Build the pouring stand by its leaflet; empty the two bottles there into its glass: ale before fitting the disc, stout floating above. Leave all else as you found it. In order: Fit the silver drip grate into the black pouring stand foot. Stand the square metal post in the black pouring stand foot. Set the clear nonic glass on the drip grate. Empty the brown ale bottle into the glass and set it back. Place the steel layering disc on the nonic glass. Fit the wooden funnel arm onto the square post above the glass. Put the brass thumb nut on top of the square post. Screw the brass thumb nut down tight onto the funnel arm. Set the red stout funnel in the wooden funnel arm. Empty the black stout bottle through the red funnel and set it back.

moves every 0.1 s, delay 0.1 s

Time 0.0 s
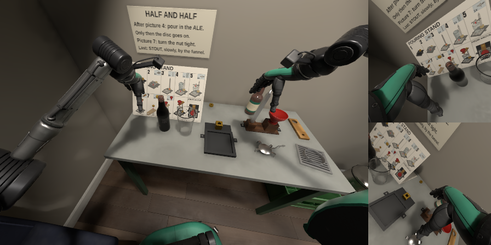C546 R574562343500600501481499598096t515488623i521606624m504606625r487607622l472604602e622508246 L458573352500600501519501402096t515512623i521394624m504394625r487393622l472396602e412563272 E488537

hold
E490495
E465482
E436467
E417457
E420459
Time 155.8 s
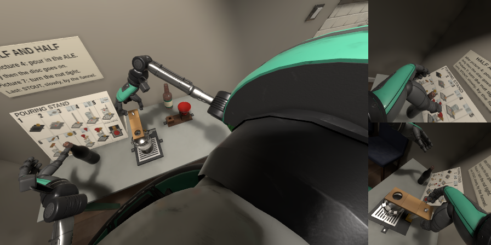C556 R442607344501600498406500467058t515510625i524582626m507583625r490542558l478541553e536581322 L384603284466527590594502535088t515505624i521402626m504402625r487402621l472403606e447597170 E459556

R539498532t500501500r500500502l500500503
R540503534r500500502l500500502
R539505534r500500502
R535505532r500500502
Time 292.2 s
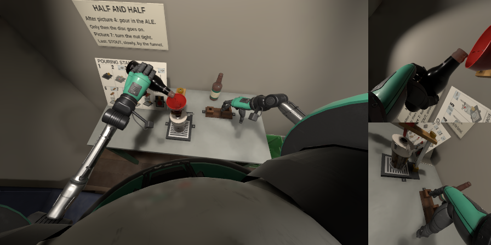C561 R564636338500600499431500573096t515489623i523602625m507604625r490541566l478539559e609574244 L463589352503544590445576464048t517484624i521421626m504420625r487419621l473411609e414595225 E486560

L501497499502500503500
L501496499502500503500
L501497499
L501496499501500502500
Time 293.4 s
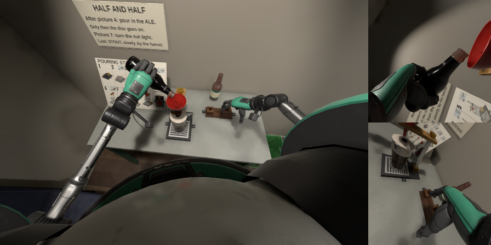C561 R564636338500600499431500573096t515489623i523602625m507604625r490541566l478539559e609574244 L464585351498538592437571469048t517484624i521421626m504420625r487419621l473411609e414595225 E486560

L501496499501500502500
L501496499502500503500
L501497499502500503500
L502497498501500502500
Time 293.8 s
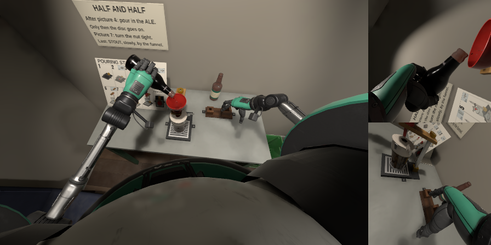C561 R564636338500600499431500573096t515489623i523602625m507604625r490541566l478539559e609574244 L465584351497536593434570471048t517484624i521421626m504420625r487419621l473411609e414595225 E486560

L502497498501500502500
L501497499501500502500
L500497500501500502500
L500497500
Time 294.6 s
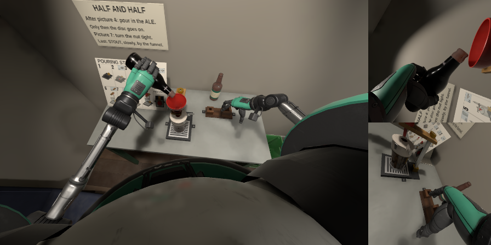C561 R564636338500600499431500573096t515489623i523602625m507604625r490541566l478539559e609574244 L466582351495533594431567473048t517484624i521421626m504420625r487419621l473411609e414595225 E486560

hold
L500498500501500501500
L501499500501500501500
hold
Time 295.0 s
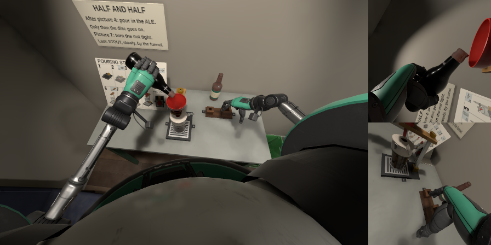C561 R564636338500600499431500573096t515489623i523602625m507604625r490541566l478539559e609574244 L466582351495533594431567473048t517484624i521421626m504420625r487419621l473411609e413594225 E486560

L501498499500500501500
hold
L500498499501500501500
hold
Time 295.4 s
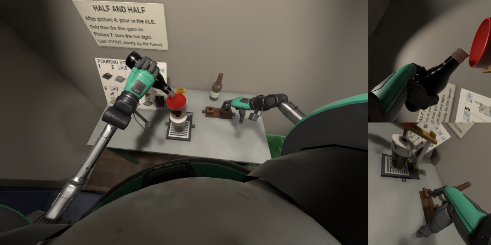C561 R564636338500600499431500573096t515489623i523602625m507604625r490541566l478539559e609574244 L466581351495532594430566473048t517484624i521421626m504420625r487419621l473411609e413594225 E486560

hold
hold
hold
hold
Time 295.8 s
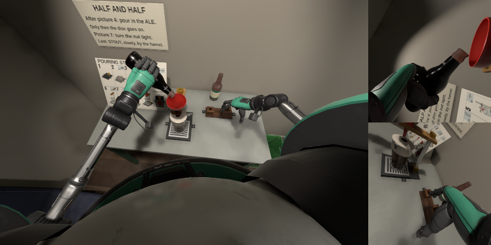C561 R564636338500600499431500573096t515489623i523602625m507604625r490541566l478539559e609574244 L466581350494531595429566474048t517484624i521421626m504420625r487419621l473411609e414595225 E486560

hold
hold
hold
hold
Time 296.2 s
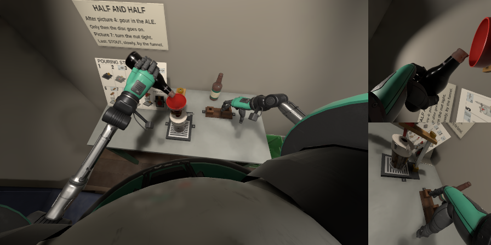C561 R564636338500600499431500573096t515489623i523602625m507604625r490541566l478539559e609574244 L466581350494531595429566474048t517484624i521421626m504420625r487419621l473411609e414595225 E486560

hold
hold
hold
hold
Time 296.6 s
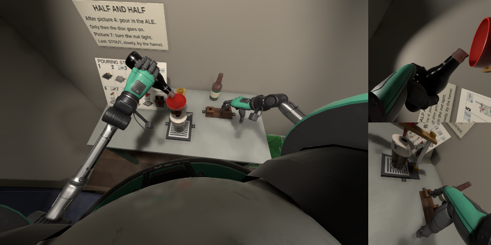C561 R564636338500600499431500573096t515489623i523602625m507604625r490541566l478539559e609574244 L466581350494531595429566474048t517484624i521421626m504420625r487419621l473411609e414595225 E486560

hold
hold
hold
hold
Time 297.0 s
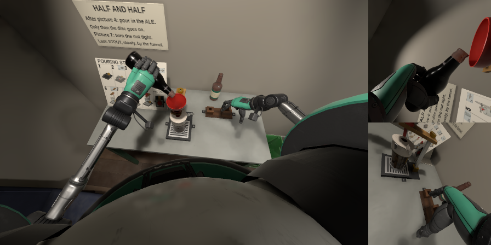C561 R564636338500600499431500573096t515489623i523602625m507604625r490541566l478539559e609574244 L466581350494531595429566474048t517484624i521421626m504420625r487419621l473411609e414595225 E486560

L499502501498500497500
L497506502496500494500
L495511503493500489500
L494514503491500485500
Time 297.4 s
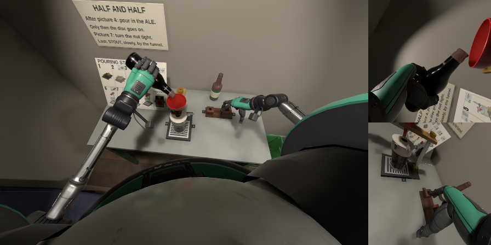C561 R564636338500600499431500573096t515489623i523602625m507604625r490541566l478539559e609574244 L465583351496534594432568472048t517484624i521421626m504420625r487419621l473411609e414595225 E486560

L494515504490500483500
L494514503490500483500
L495512502490500483500
L496512502490500484500
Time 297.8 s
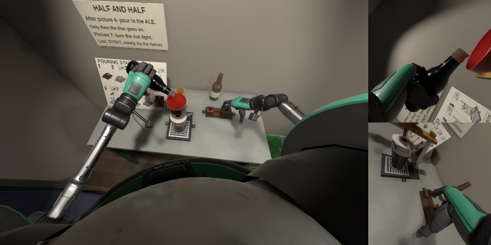C561 R564636338500600499431500573096t515489623i523602625m507604625r490541566l478539559e609574244 L463589352505547588448577462048t517484624i521421626m504420625r487419621l473411609e414595225 E486560

L498511501490500484500
L499510501490500484500
L500508500490500483500
L500505499490500483500
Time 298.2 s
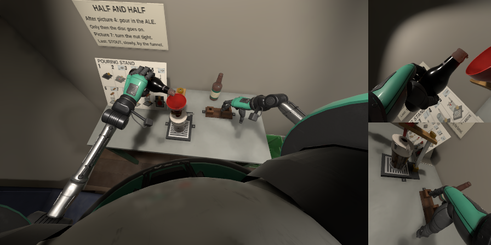C561 R564636338500600499431500573096t515489623i523602625m507604625r490541566l478539559e609574244 L463595353517556581467581451048t517484624i521421626m504420625r487419621l473411609e414595225 E486560

L500503499490499483500
L498500499491499484500
L494497500492498483500
L488495502492498483500
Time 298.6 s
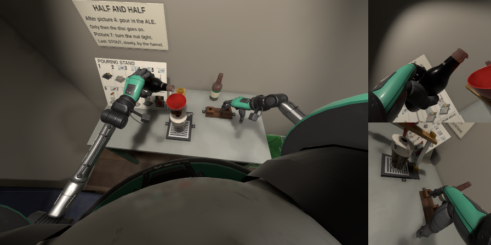C561 R564636338500600499431500573096t515489623i523602625m507604625r490541566l478539559e609574244 L463597352531561573487578440048t517484624i521421626m504420625r487419621l473411609e414595225 E486560

L482495504493497482500
L477497505494496482500
L474503505494495482500
L472509505494495482500
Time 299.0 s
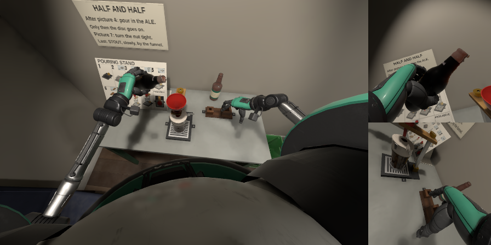C561 R564636338500600499431500573096t515489623i523602625m507604625r490541566l478539559e609574244 L457595354543559568508573432048t517484624i521421626m504420625r487419621l473411609e413594225 E486560

L471517505494495483500
L470523505494495483500
L470528505494495482500
L470532504494495482500
